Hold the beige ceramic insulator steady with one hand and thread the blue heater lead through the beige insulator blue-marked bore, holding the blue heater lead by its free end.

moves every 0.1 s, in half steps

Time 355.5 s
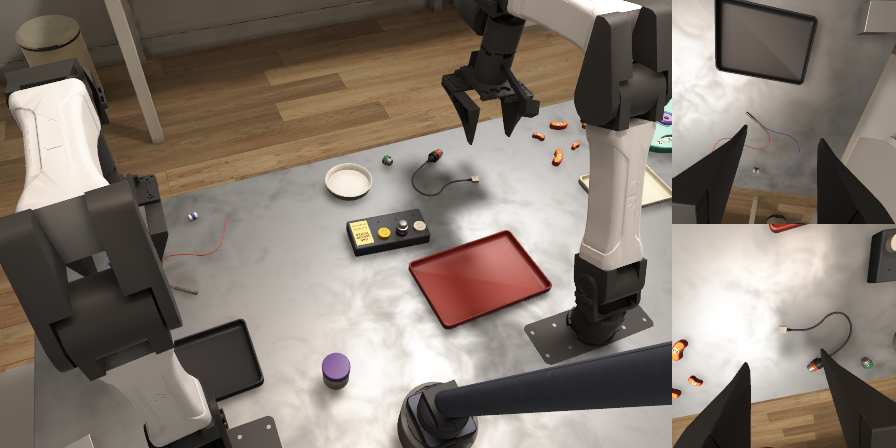C550 R569653426499600498406499466075 L433642344501600500406501466075

hold
L498504509500494500500
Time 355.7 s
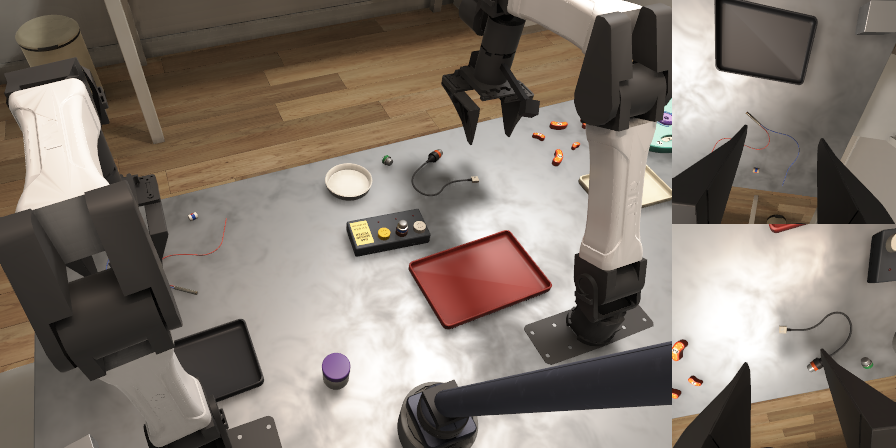C550 R569653426499600498406499466075 L433642344501600500406501466075

L492510522502484501500
L489514535502474501500
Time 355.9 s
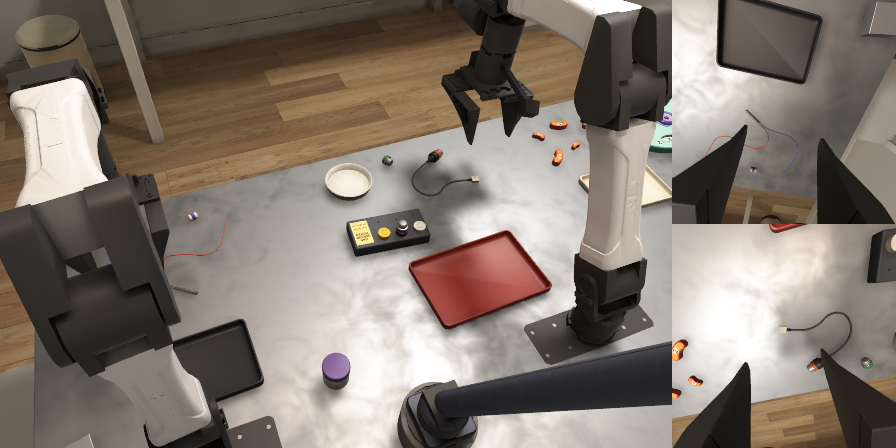C550 R569653426499600498406499466075 L432644346501600500408501460075

L486516545502466501500
L485518550503462503500
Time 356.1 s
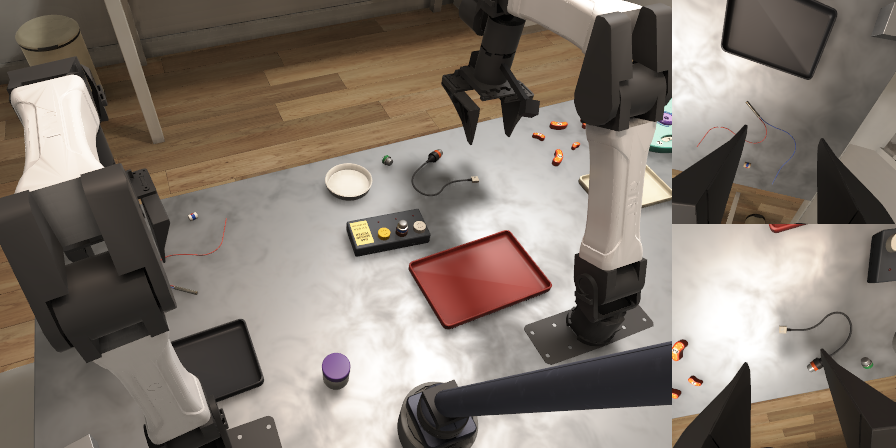C550 R569653426499600498406499466075 L431645350501600500414501450075

L484520551503460503500
L482522550503460503500
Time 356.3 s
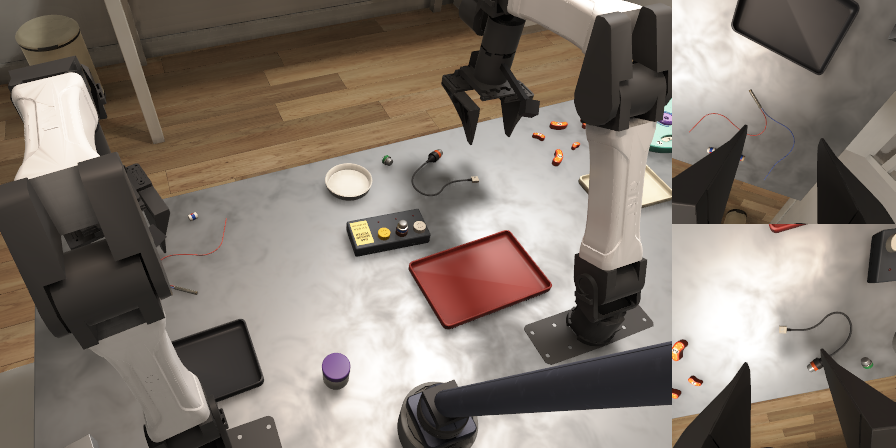C550 R569653426499600498406499466075 L430647354500600500421501439075

L479522550503458503494
L481524549500458503500
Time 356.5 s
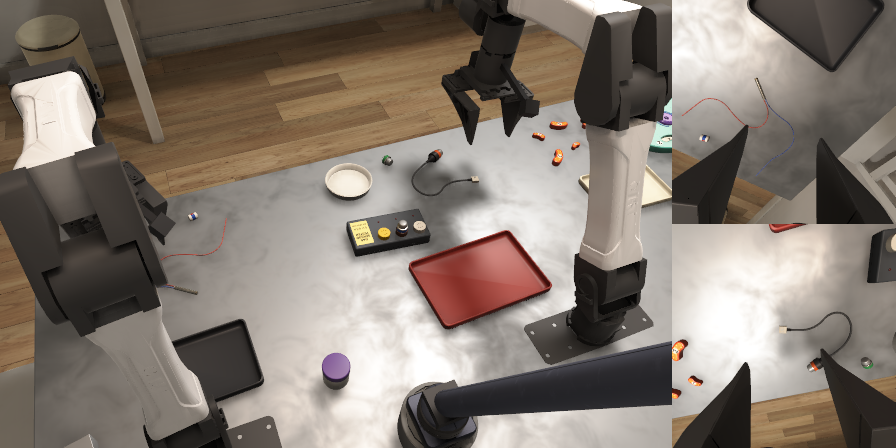C550 R569653426499600498406499466075 L429649358500600501430501429069

L482524550500458503490
L482524550502458504500
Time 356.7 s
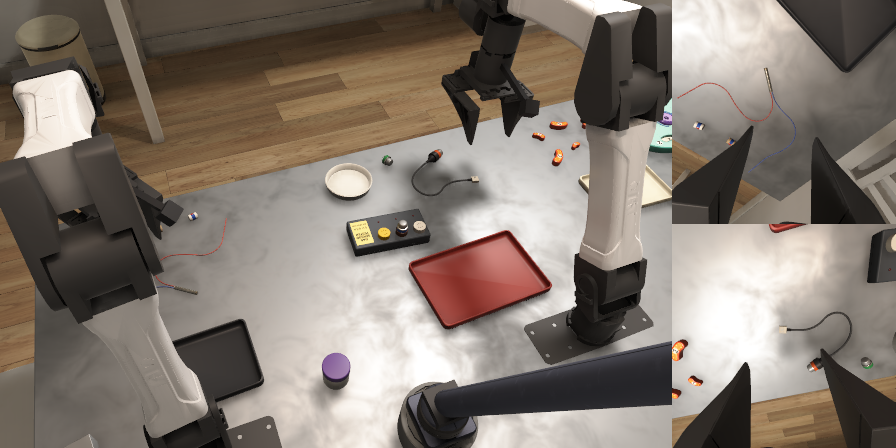C550 R569653426499600498406499466075 L428652363500600500440500420063

L481522549503458503495
L481524549503458503500
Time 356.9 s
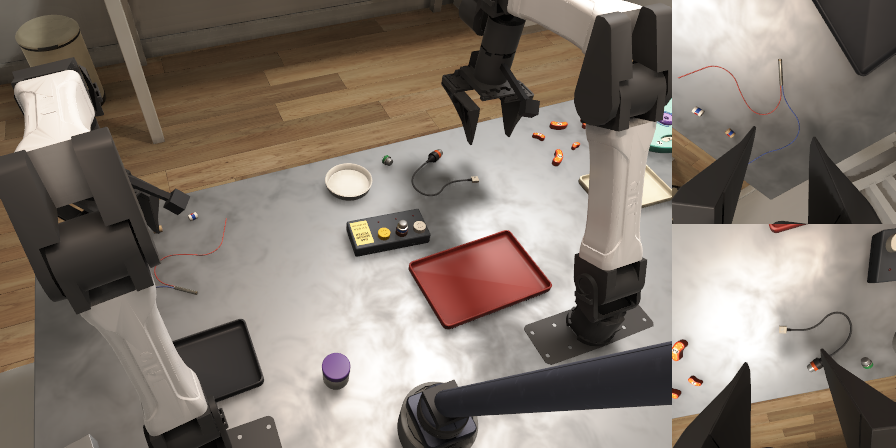C550 R569653426499600498406499466075 L427654367499600501452501412058

L481526549502460501494
L483528548500460503500
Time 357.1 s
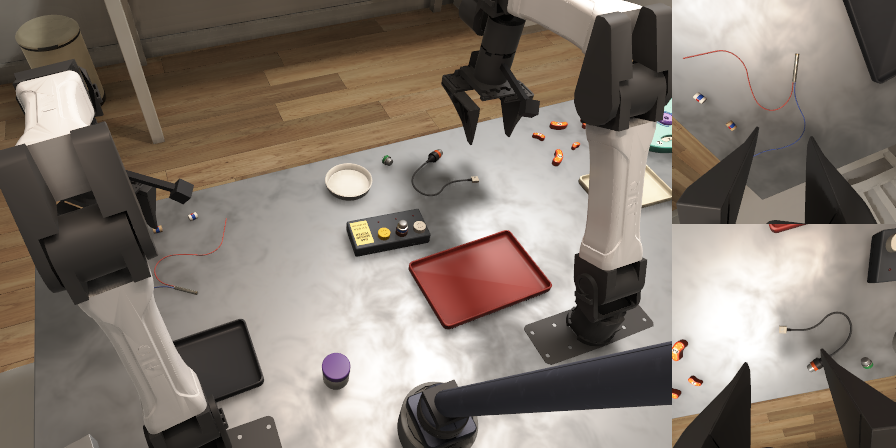C550 R569653426499600498406499466075 L426656371499600501464501407052

L485528550502460504495
L486528548502458504500
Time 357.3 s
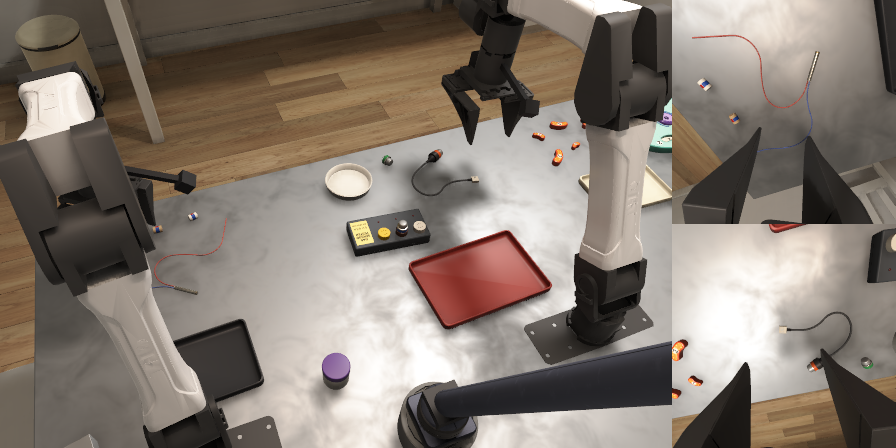C550 R569653426499600498406499466075 L425659375498600501477501403047

L488528549503460503494
L488530549502460501500
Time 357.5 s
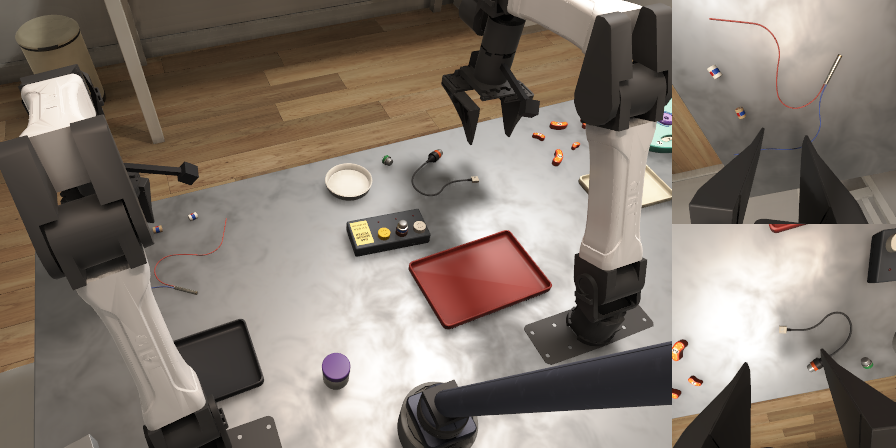C550 R569653426499600498406499466075 L424661379498600502490501400041

L488532549502460501495
L489534548500460503500
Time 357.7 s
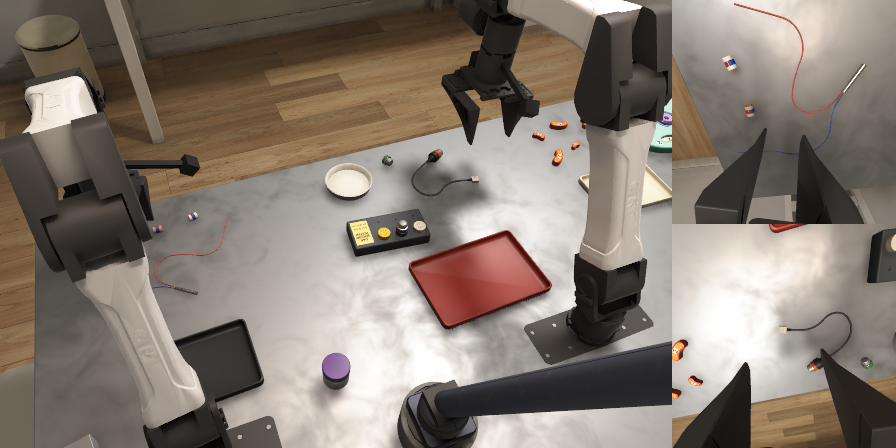C550 R569653426499600498406499466075 L423664383498600501504501400036

L490534546502462504496
L489534545503462503500
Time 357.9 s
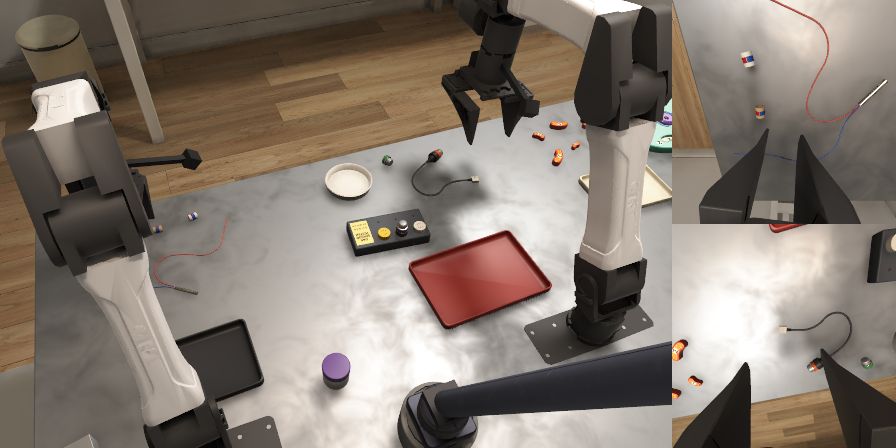C550 R569653426499600498406499466075 L423667387497600501517502402032

L488536539502462501500
L492536532500466503500
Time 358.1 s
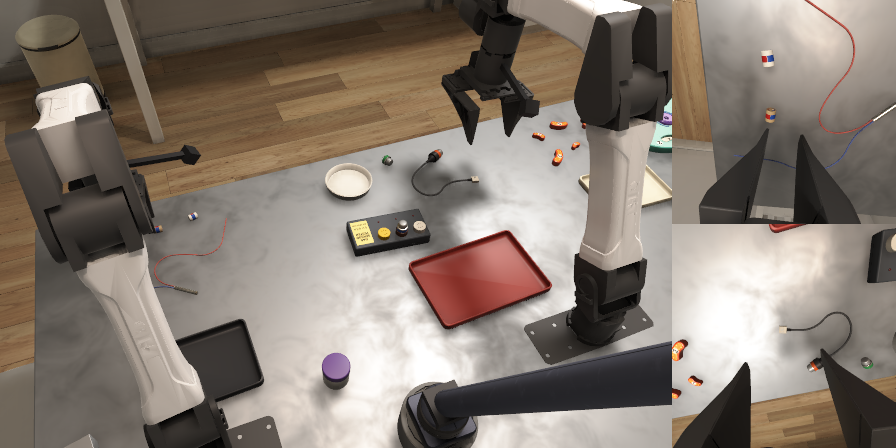C550 R569653426499600498406499466075 L422670390497600501530502405032

L495536522499474502500
L498530512499484502500
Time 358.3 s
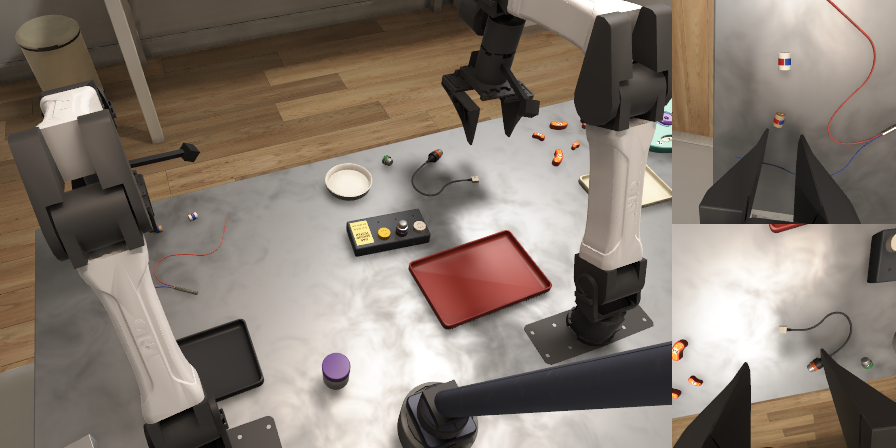C550 R569653426499600498406499466075 L421672392496600502537503407032

hold
L504518498496498499500
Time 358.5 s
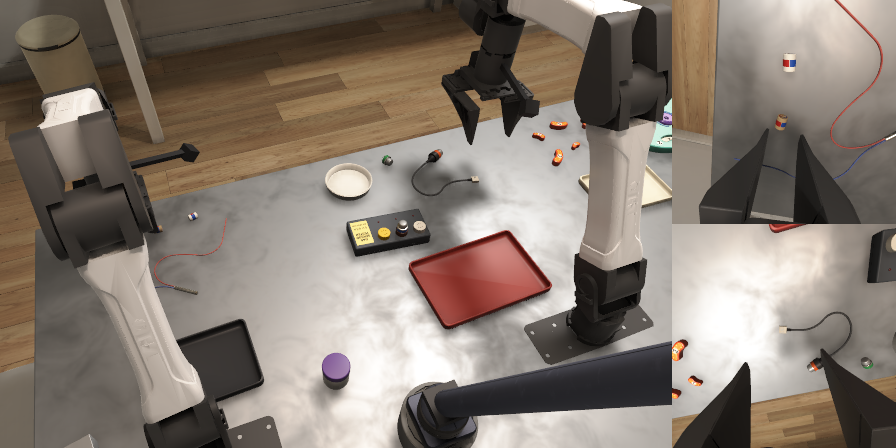C550 R569653426499600498406499466075 L421673392496600502539503408032

hold
L503514500496500499496
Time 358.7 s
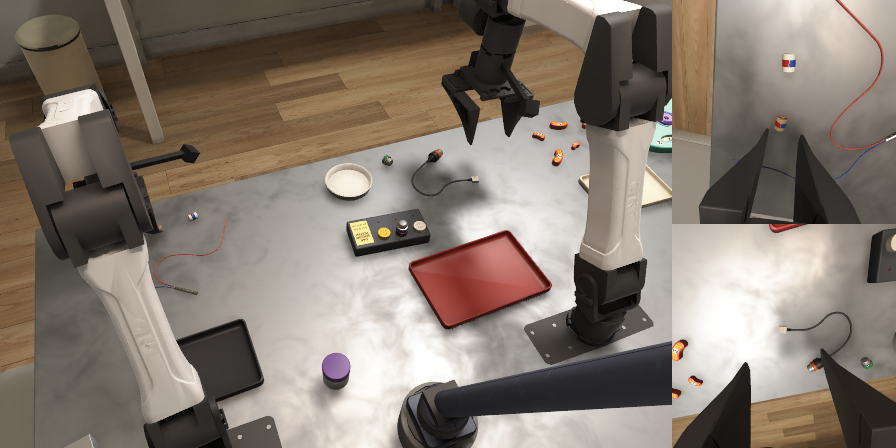C550 R569653426499600498406499466075 L421673392496600501539502408031

L503516505498502499500
L506522515504508495497
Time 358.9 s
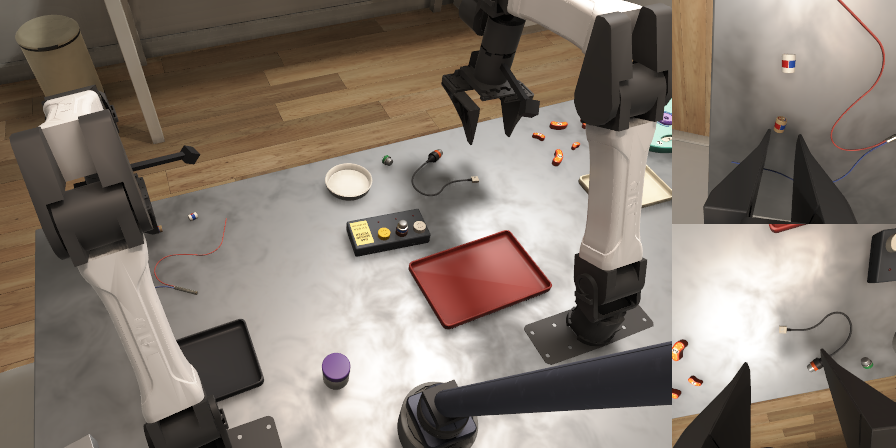C550 R569653426499600498406499466075 L421675392497600501538502408025

L507528516504512493500
L508536509502512491500
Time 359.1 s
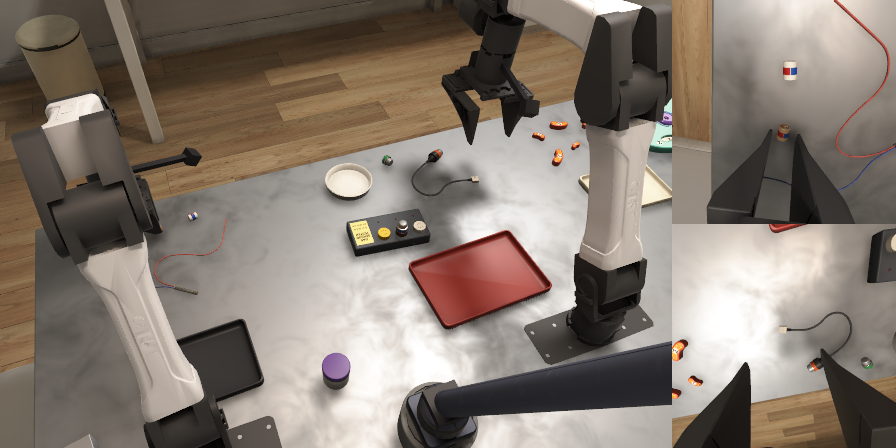C550 R569653426499600498406499466075 L422677393500600502535502406025

L509536502498508493500
L506530502
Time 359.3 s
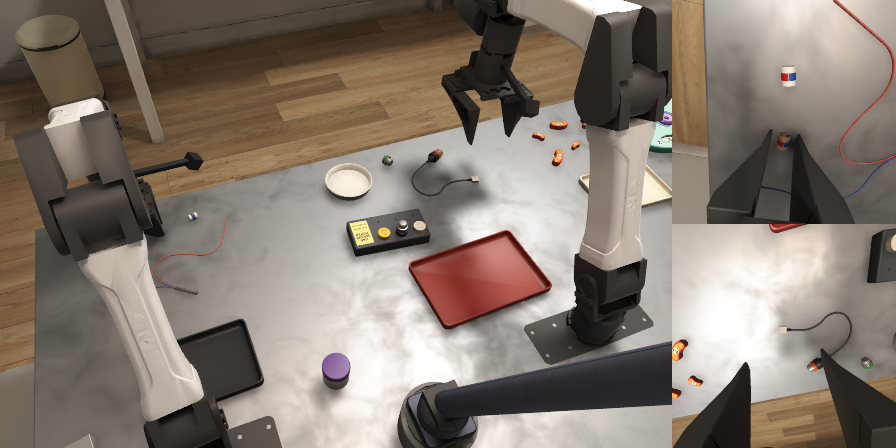C550 R569653426499600498406499466075 L422679394501600502533502406025

L504524498
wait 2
L503520497498500499497
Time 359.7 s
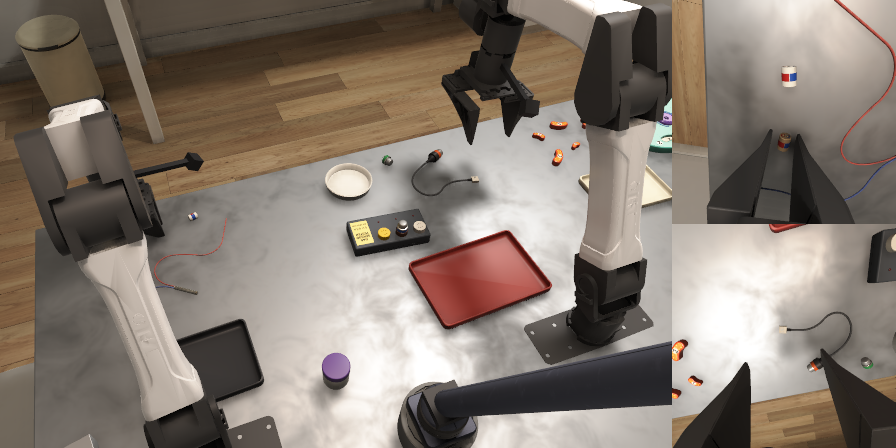C550 R569653426499600498406499466075 L422679394501600502533502406025

hold
L504522495497500497497
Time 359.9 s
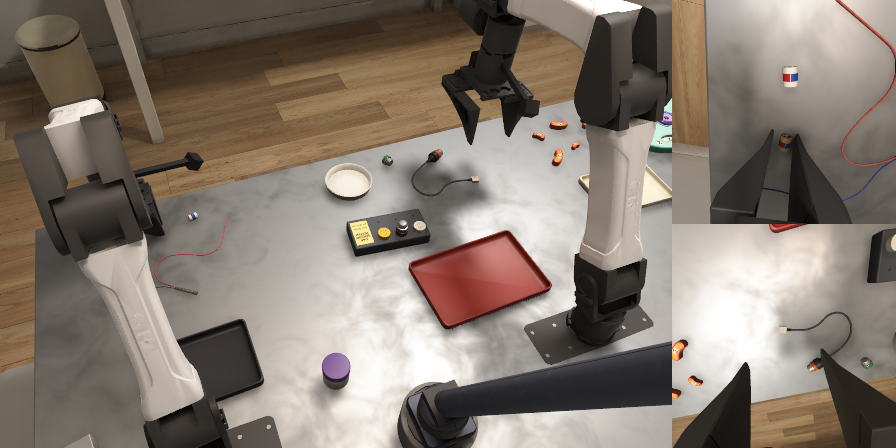C550 R569653426499600498406499466075 L422679394500600503533503406022

hold
L507520495497502497497
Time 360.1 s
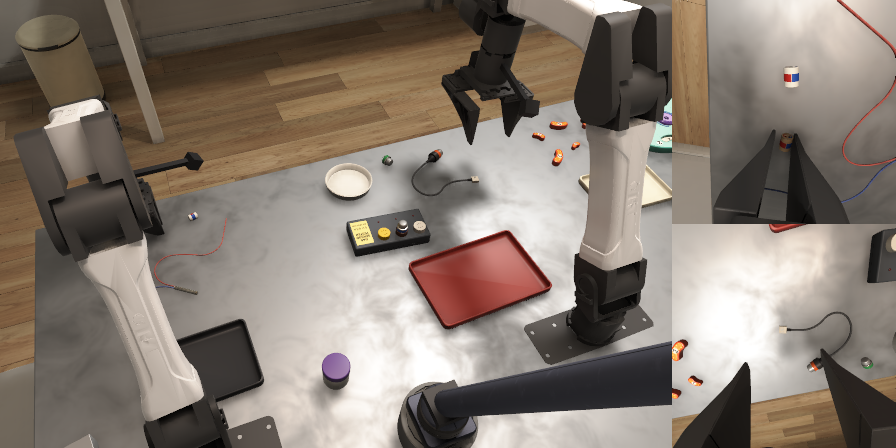C550 R569653426499600498406499466075 L422679395500600503533503406019

hold
L505522494497500497497
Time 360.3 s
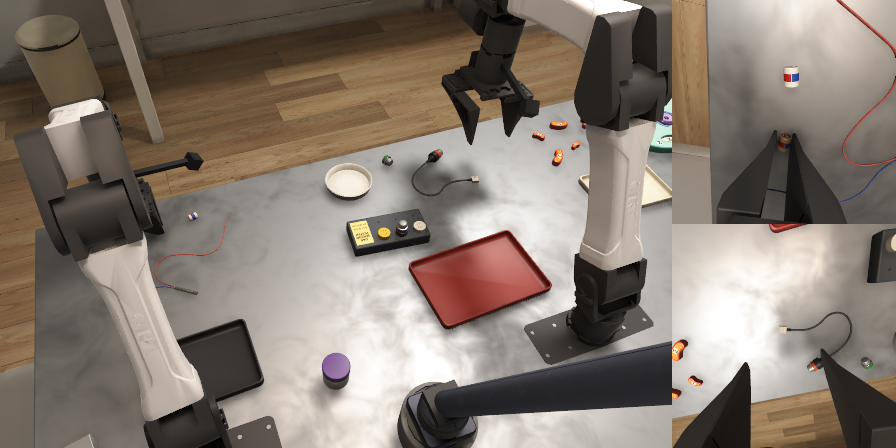C550 R569653426499600498406499466075 L422679395500600503533503405016

hold
L505522494497500497497
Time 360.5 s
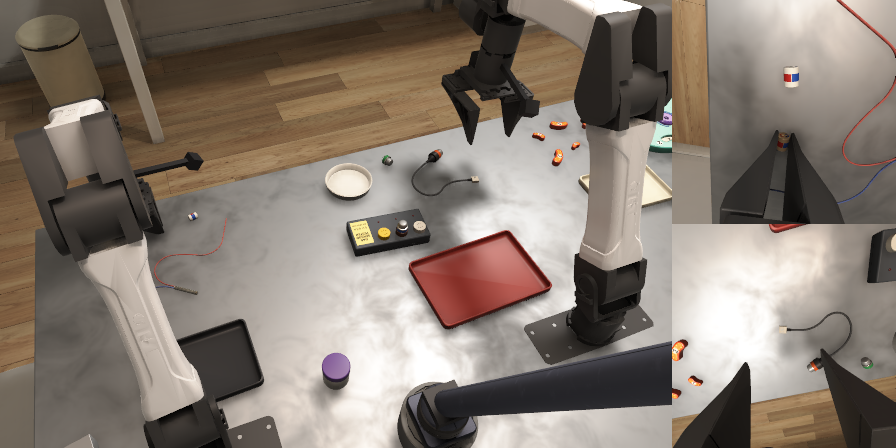C550 R569653426499600498406499466075 L422679395500600503533503406013

hold
L508522494497502497497
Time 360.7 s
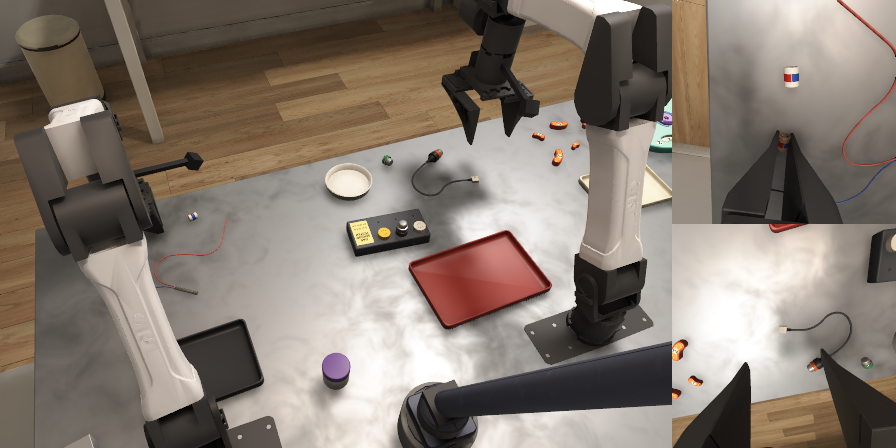C550 R569653426499600498406499466075 L422679395500600503533503406011

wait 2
L505522494497500497508
L505514494
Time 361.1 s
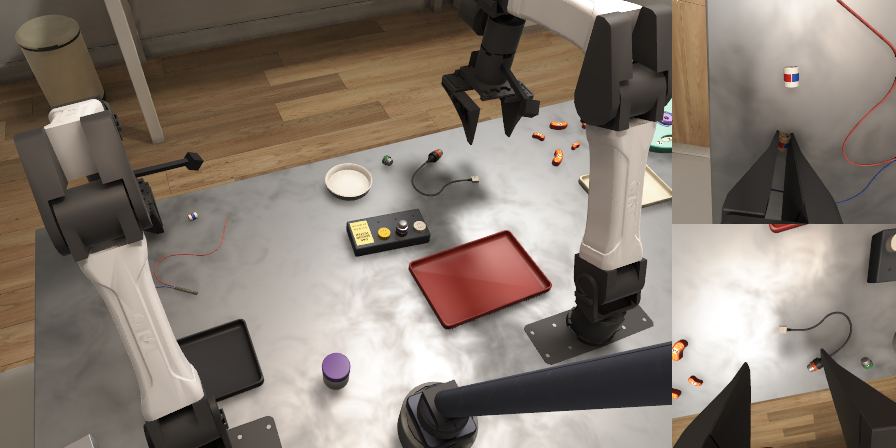C550 R569653426499600498406499466075 L422679395500600503533503406011

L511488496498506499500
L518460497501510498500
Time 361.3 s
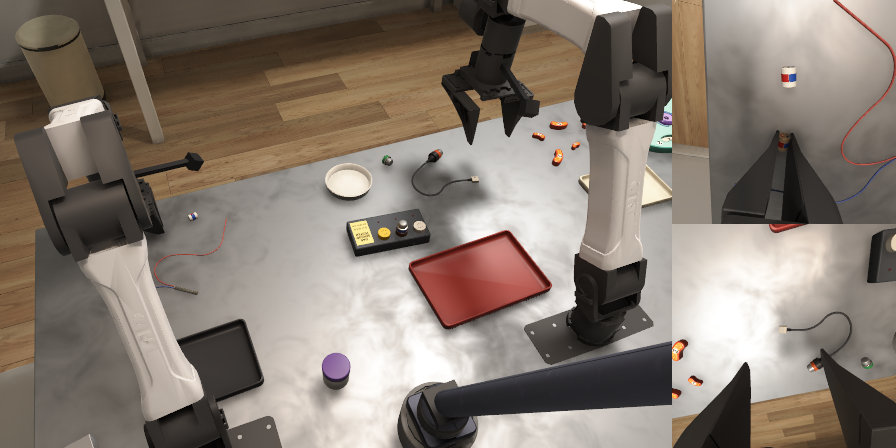C550 R569653426499600498406499466075 L423679394501600502531501405011

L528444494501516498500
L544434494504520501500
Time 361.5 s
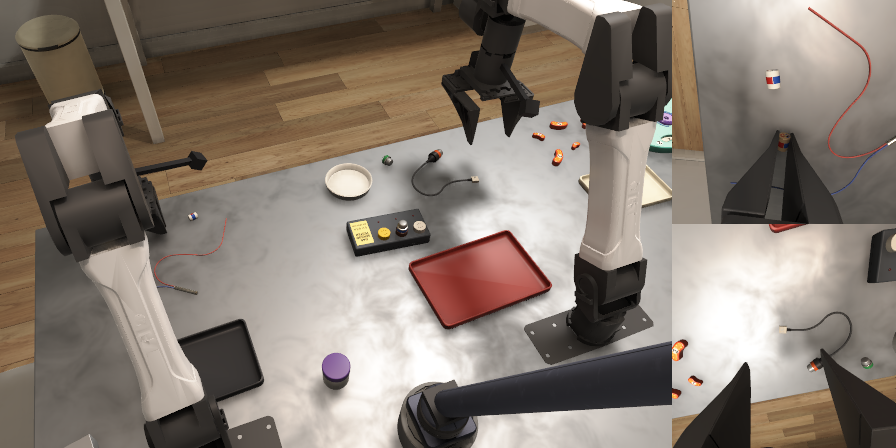C550 R569653426499600498406499466075 L426675392502600500526499404012

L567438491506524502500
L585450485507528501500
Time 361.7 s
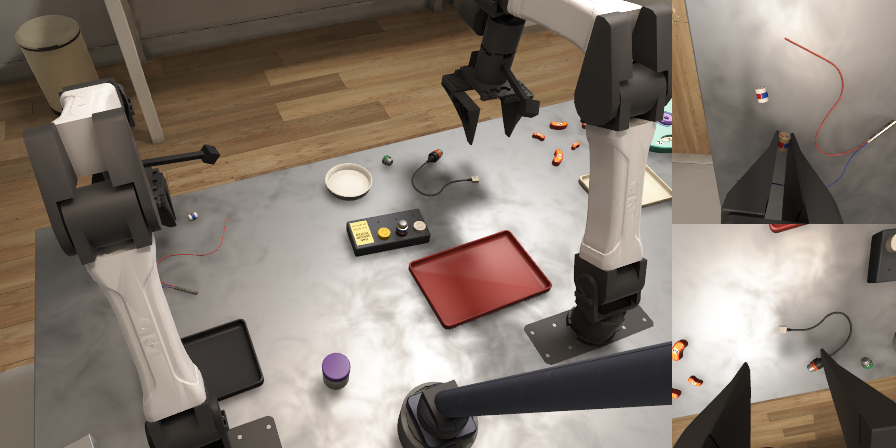C550 R569653426499600498406499466075 L432670392502600502519502402012

L599470478504530501500
L600488476504530501500
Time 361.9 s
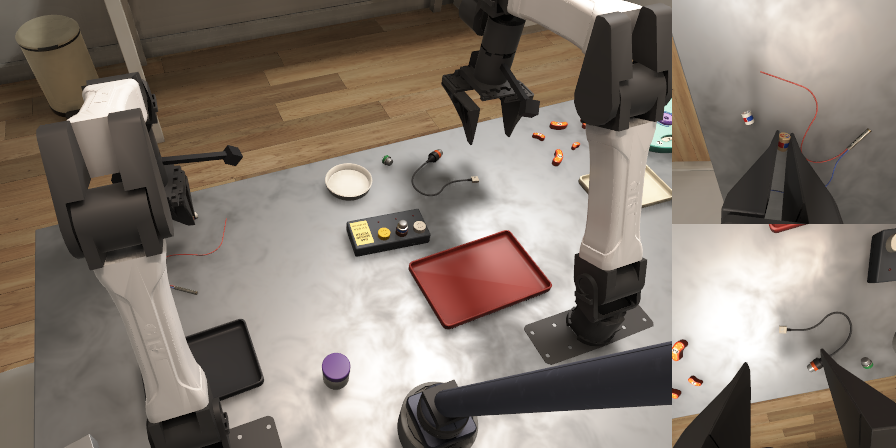C550 R569653426499600498406499466075 L442668390509598517523515404012

L598496475504530501500
L591500474503528500500
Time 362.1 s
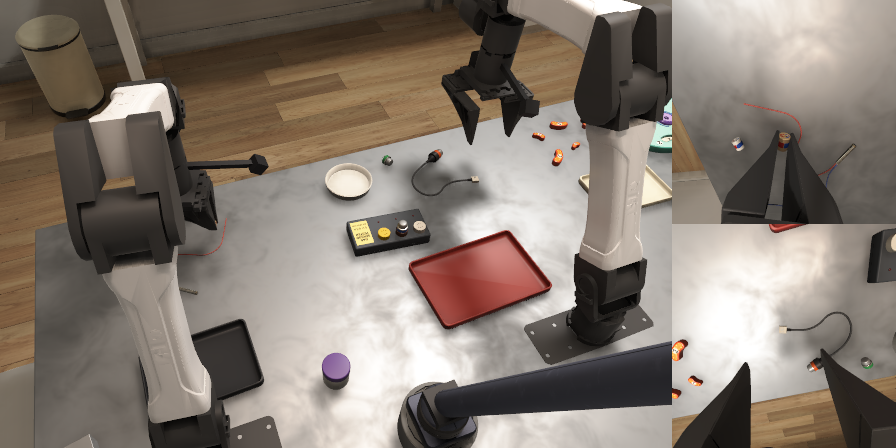C550 R569653426499600498406499466075 L451668387502600503499503400012

L585502479503524500500
L578506481504522501500
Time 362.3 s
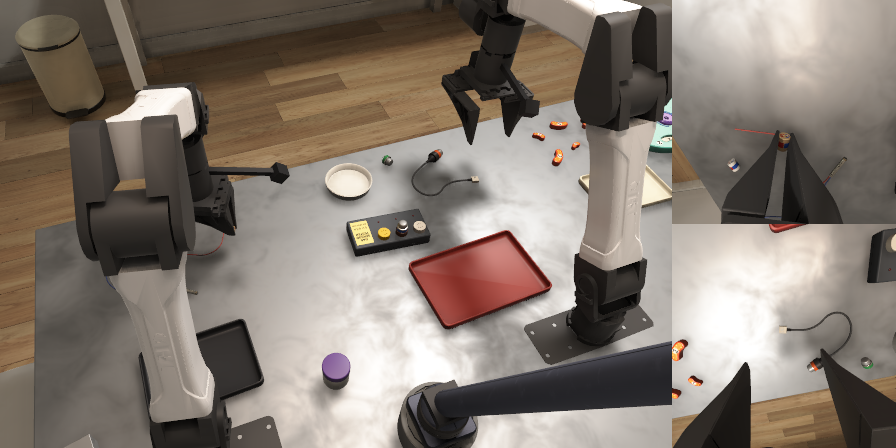C550 R569653426499600498406499466075 L459669386502600503492503400011

L569510482504520501500
L561516483502518501500
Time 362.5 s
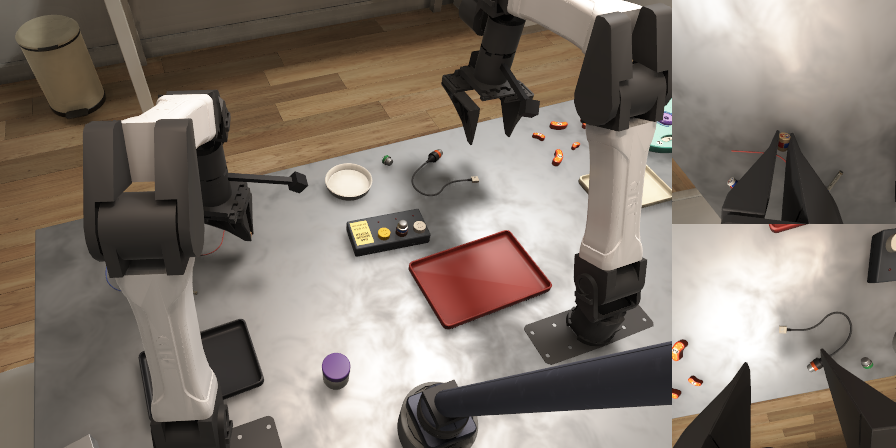C550 R569653426499600498406499466075 L466671384503600503485503401011

L550528484500516500500
L538538485497516500500
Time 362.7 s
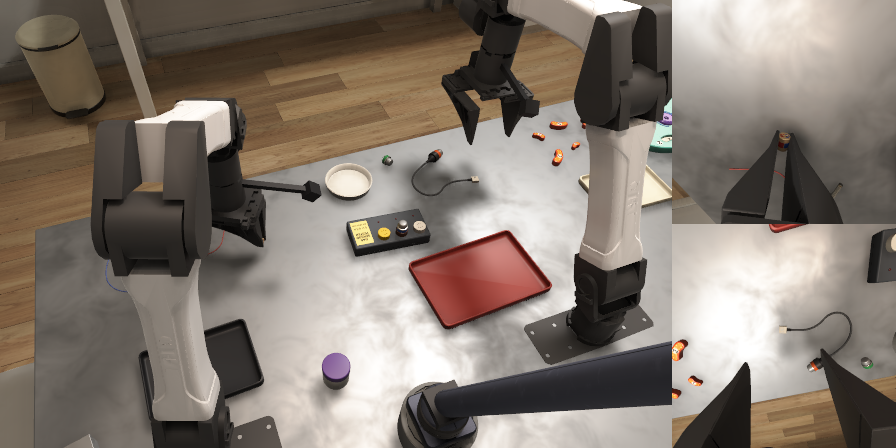C550 R569653426499600498406499466075 L470674382503600502480503402011

L526540488497514500500
L519538492497512500500
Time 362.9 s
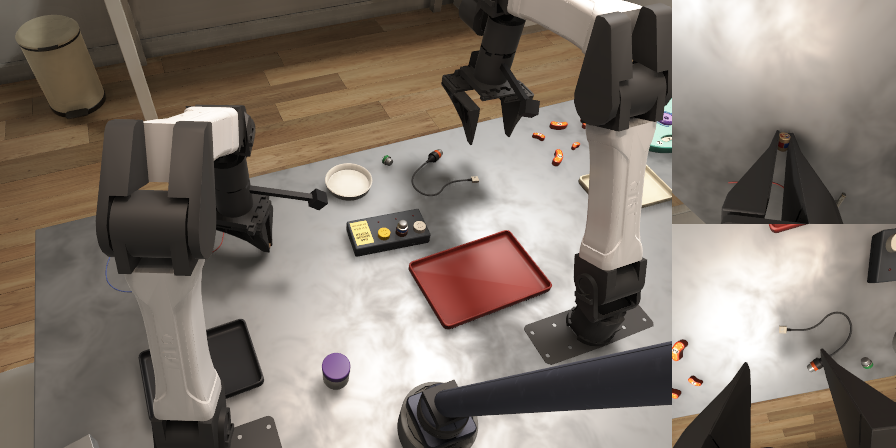C550 R569653426499600498406499466075 L473676382503600502476503403011

L511536493497510500500
L505532494
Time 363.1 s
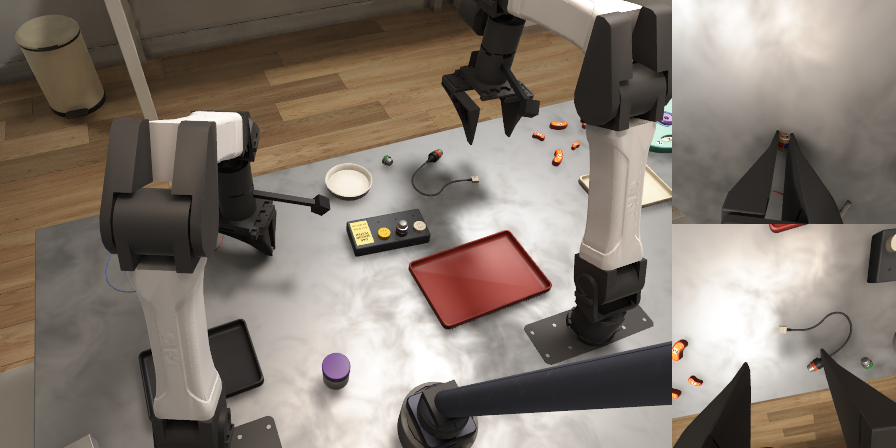C550 R569653426499600498406499466075 L473679382503600502474503404011

L502522494
L502516494
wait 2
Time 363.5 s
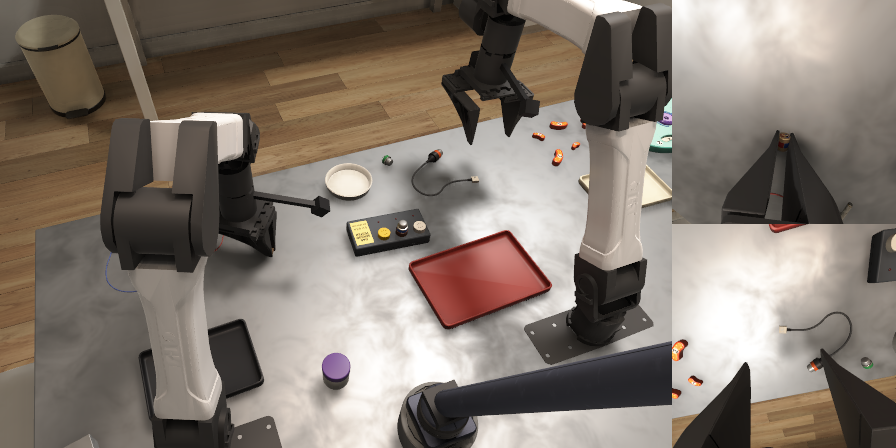C550 R569653426499600498406499466075 L473679382503600502474503404011

L502516494497504500515
hold
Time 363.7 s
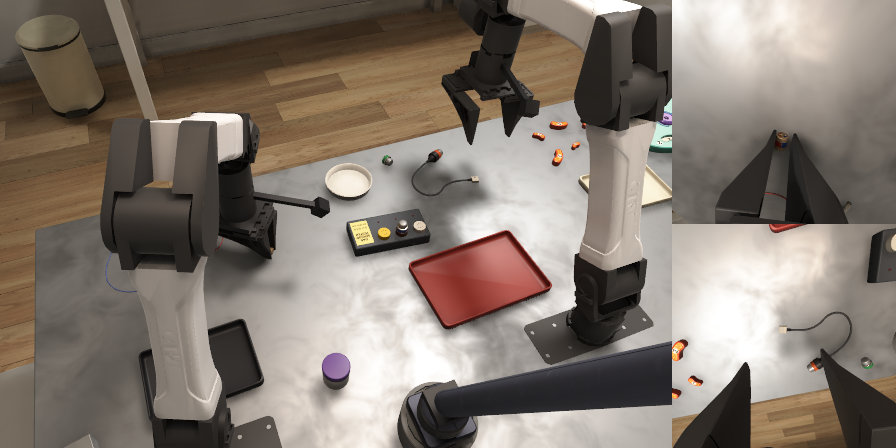C550 R569653426499600498406499466075 L473679380503600500473501404026

hold
hold
R496500499 L505510507
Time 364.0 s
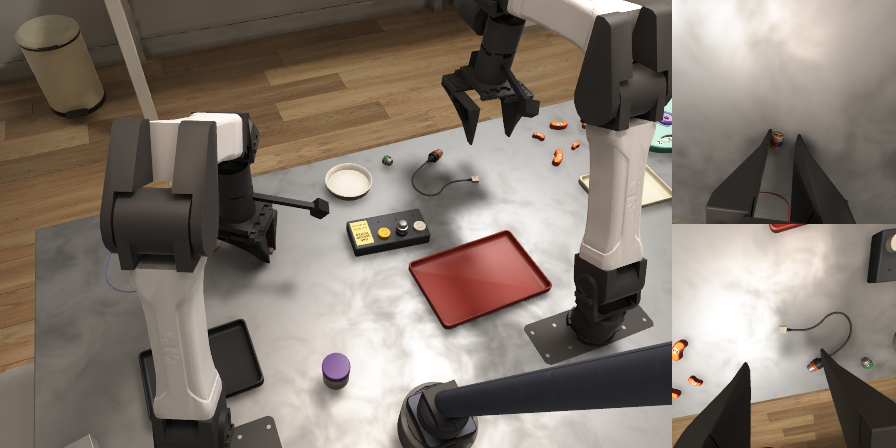C550 R568653426499600498406499466075 L473679380503600500473501404026

R482496493505496504500 L505484509506500499500
R465494486508492506500 L505456512507502501500
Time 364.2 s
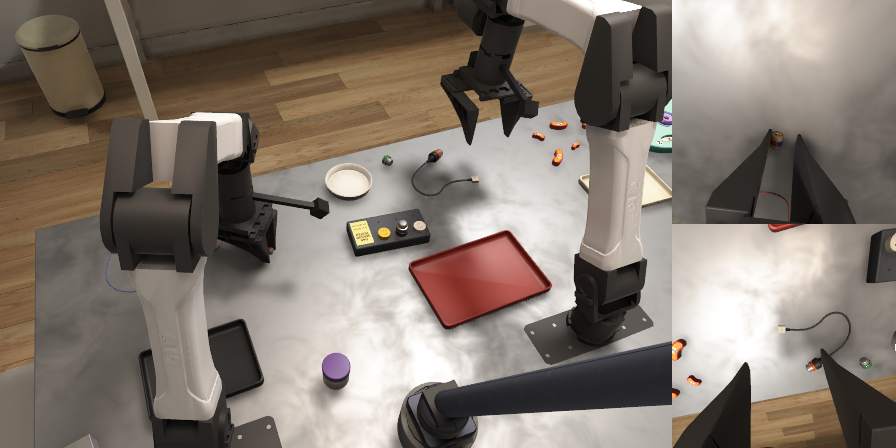C550 R567653426499600499406498465075 L473678380503600500473500404026

R444494474509484508500 L505428512508510499500
R426494467510480510500 L496416515508518499500
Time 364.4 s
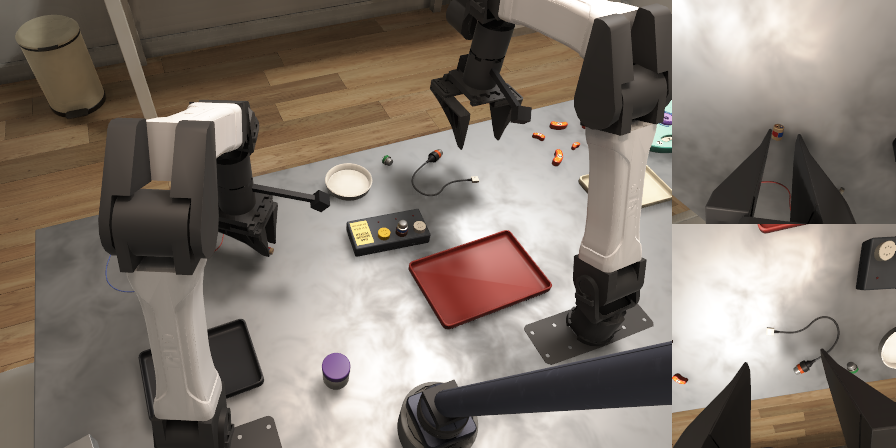C550 R561653423497600501409498459075 L473672381503600500469501405026

R412492462513476513500 L464432512506528499500
R405494458514474514500 L431458508501534498500
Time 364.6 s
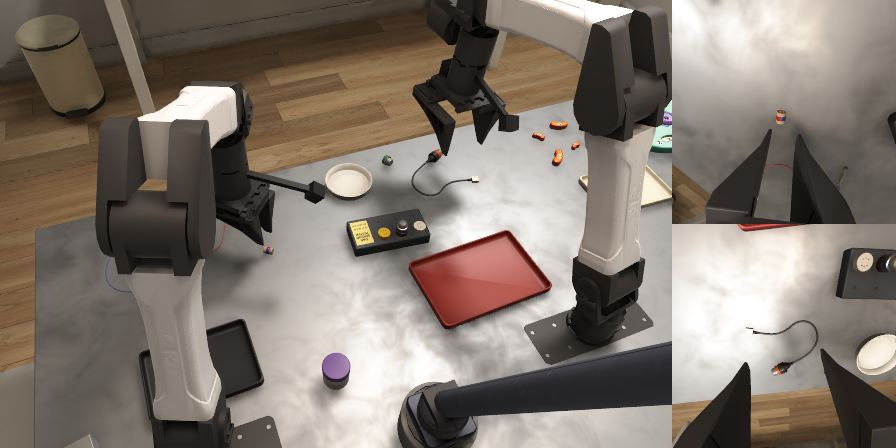C550 R553653419493600504413496451075 L469667381503600501459502409026

R399494453514472514500 L404476506498536499500
R397498452513470513492 L397490503498538499500
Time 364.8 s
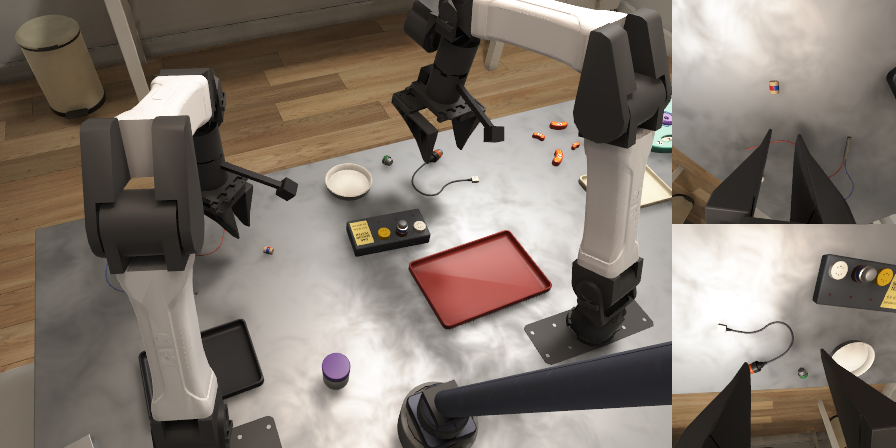C550 R543653415489599508418495443073 L459664382503600501448502414026

R395508452512470510500 L396500500498540499500
R396514453511470509494 L396502500497540500497
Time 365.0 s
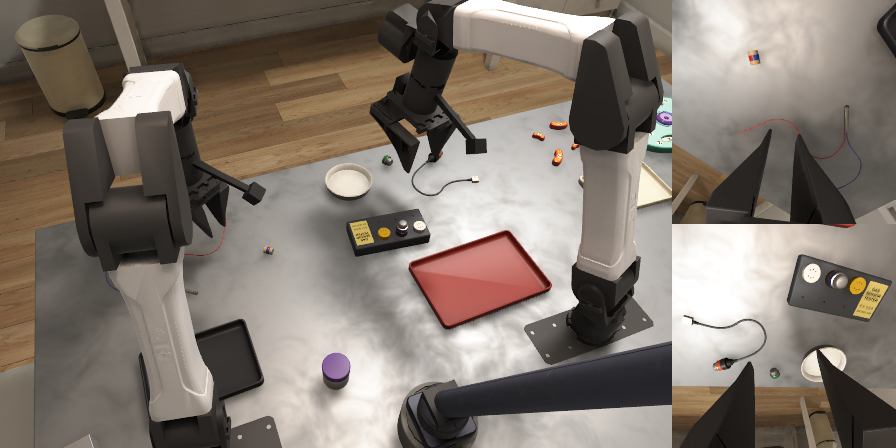C550 R533654411485598510425495434061 L449665382502600501437502422025

R394510456512470510500 L397502503497540500496
R392510458512470510494 L395502504498540499500
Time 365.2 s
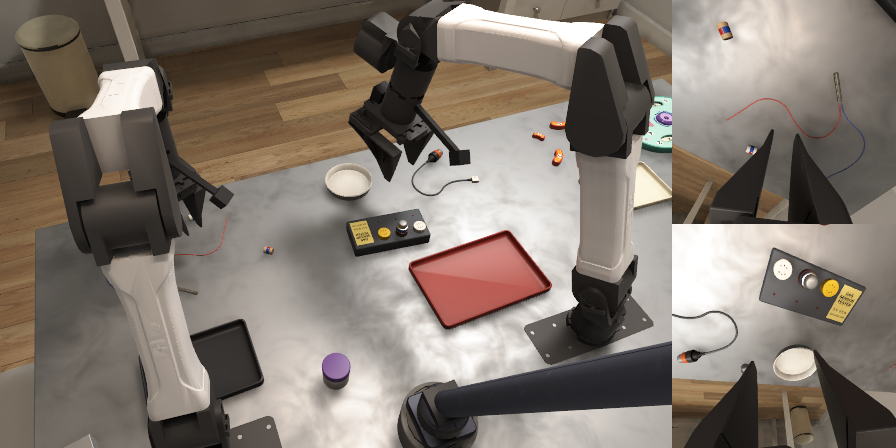C550 R523655406480597512432495427055 L439664382502600500427502432022

R391514459514470509500 L394506503498540499500
R389514458515468510494 L392510502498540499500
